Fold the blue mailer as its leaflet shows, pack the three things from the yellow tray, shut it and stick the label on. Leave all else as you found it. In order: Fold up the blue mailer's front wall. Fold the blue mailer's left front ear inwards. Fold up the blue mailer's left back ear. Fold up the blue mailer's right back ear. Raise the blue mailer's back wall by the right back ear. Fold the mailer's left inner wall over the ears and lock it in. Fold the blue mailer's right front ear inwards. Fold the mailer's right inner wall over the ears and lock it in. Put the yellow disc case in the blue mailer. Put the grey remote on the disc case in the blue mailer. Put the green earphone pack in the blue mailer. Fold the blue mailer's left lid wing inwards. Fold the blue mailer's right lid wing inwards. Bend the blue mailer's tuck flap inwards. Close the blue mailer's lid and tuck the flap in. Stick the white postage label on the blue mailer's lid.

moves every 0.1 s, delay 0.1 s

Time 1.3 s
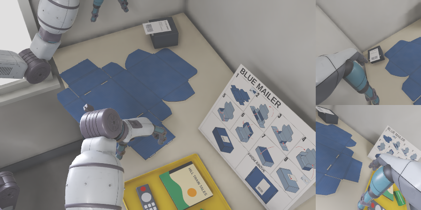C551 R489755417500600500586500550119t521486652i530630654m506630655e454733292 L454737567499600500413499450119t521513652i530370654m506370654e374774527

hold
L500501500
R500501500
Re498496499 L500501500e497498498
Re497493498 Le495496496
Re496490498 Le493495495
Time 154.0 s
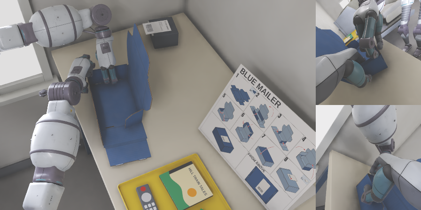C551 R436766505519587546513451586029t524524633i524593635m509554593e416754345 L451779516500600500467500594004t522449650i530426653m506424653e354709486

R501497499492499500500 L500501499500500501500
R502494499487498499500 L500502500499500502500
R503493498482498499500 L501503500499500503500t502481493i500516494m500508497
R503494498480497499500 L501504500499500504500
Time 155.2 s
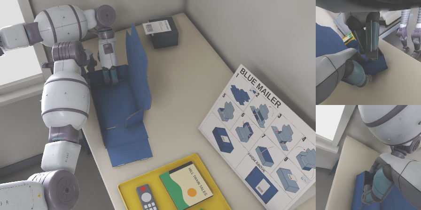C551 R439763501520598496503503600029t524524633i524593635m509554593e431736367 L451780515494600498467500595004t522450651i530427654m506425653e360706484

R501500501500500500500
hold
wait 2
R500499500
R499498499
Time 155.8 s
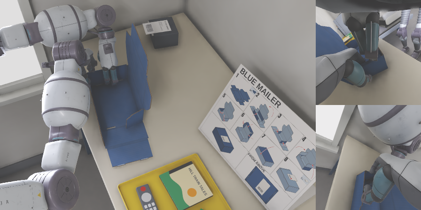C551 R439762501520598496503503600029t524524633i524593635m509554593e431735367 L451780515494600498467500595004t522450651i530427654m506425653e360706484

R499497499 Li500516494m501508497
hold
hold
hold
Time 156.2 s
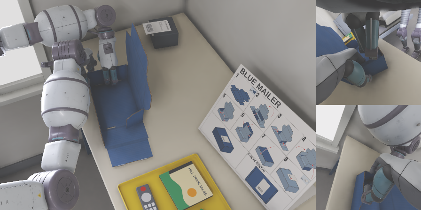C551 R439762501520598496503503600029t524524633i524593635m509554593e431735367 L451780515494600498467500595004t522450651i530427654m506425653e360706484

R500503500
R500508500
R501512500
R501514500
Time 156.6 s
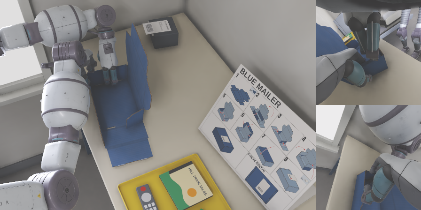C551 R439764501520598496503503600029t524524633i524592635m509554593e431736366 L451780515494600498467500594004t522450651i530427654m506425653e360706484

R501514499
R500518499
R500521498
R500522498
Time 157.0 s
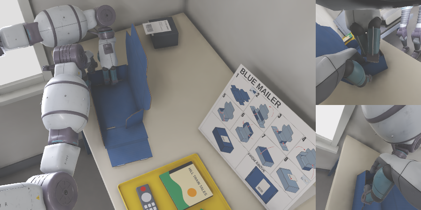C551 R439765501520598499503500600028t524524633i525591631m509554593e430737365 L451780515494600498467499594004t522450651i530427654m506425653e361706484

R499523497i499503505 Lt501481492m500509496
R499523498i499504506 L500502502
R499523498i498504507
R499523498i498505508
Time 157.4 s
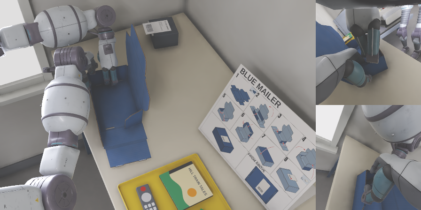C551 R439766501519598501504499600028t524524632i525591631m509554593e430738364 L451780515494600499467499594004t521450651i530427654m506425653e361706484

Ri498505509
Ri498506509
Rt501499501i498507509
Ri498508509
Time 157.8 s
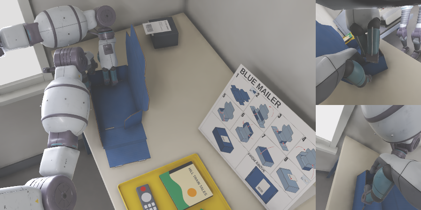C551 R439766501519598502504497600028t524524633i525590633m509554593e430738364 L451780515494600499467499594004t521450651i530427654m506425653e361706484

Ri498508509
Rt500499503i497510511
R500521498t501494509i496514515
R500517498t500489514i496518518
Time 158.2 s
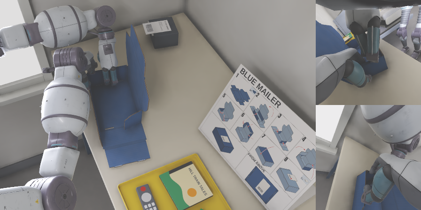C551 R438764501519598502503497600028t524523638i524589639m509554593e430738364 L451780515494600499467499594004t521450651i530427654m506425653e361706484

R501509497t496487516i496519519 Lt503482493m501510495
R502502495t496487513i498516514
R504495490494501499500
R505486484496503500500i500521503
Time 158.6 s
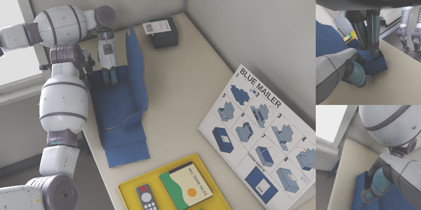C551 R438760498520598498504501600046t520510653i522600656m509554593e431738364 L451780515494600498467500594004t521450651i530427654m507425653e361706484

R507479477499506502500t500492500i500515500 L499501502
R509479470502510504500t501496500i500508499 L497501500500499500500
R514490465504514505500t501500500i500500498e505511469 L495502497500496500500
R518497465506516506500i500504499e513508463 L493502495500493501500
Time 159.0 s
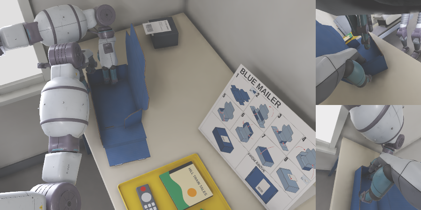C551 R442753486514599500519497598055t521507654i522610655m509554593e433741356 L450780515494600498464499593004t521450651i530427654m507425653e358707485

R521501467506518507500t501515500i500492501m500500498e516506461 L491502495500491501500e473510506
R521502468506518507500t500501500i499500500m500501500e518503461 L488502496499489500500
R518503470506517507500m500500501e511506464 L487504496499489500500t503482494m500511495
R516502473505514506500 L488503495499490500500
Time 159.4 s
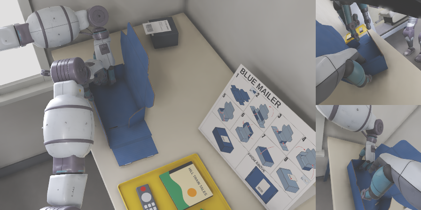C551 R450752474506600508543490590051t521510654i521610655m509554593e440743340 L446780514493600498451499587004t521450651i530427654m506425653e347711488

R511503480504511505500i500500499 L492502496499492500500
R509503486502508503500 L494503497499495500500
Ri500497500 L497503499499497500500
R502504498t501509500i501492501m500500498
